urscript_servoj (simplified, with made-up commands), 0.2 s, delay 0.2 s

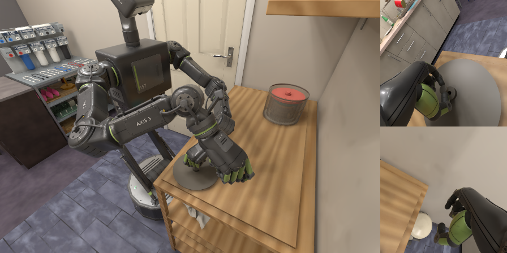R joints 79 33 -55 79 51 -84 35, 644 -212 253, 4 1 -100, 100 0 4, 20, tips 16 23 106, 17 72 107, 6 44 74, -10 40 66, -21 39 60. L joints 64 3 -70 63 93 -75 -66, 454 -107 45, -1 -3 -100, 45 89 -3, 7, tips 18 -31 107, 19 -61 108, 7 -45 63, -10 -43 56, -22 -42 51. Torso joints 407. Base. Camera 751 -480 635, -51 59 -62, 77 63 -3
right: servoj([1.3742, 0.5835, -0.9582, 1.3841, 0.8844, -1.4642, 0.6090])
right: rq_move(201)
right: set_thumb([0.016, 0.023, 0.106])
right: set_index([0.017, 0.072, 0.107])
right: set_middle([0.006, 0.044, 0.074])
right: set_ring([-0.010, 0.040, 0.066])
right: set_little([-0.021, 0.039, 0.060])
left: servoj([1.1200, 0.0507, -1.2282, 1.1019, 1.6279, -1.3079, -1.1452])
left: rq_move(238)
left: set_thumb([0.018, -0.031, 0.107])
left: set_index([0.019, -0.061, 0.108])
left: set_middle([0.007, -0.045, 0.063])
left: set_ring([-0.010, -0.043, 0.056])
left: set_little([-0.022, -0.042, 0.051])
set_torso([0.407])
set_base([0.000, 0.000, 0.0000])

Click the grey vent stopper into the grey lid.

left: servoj([1.1090, 0.0518, -1.2290, 1.0866, 1.6248, -1.3035, -1.1662])
left: rq_move(255)
left: set_thumb([0.019, -0.038, 0.103])
left: set_index([0.020, -0.053, 0.104])
left: set_ring([-0.011, -0.042, 0.056])
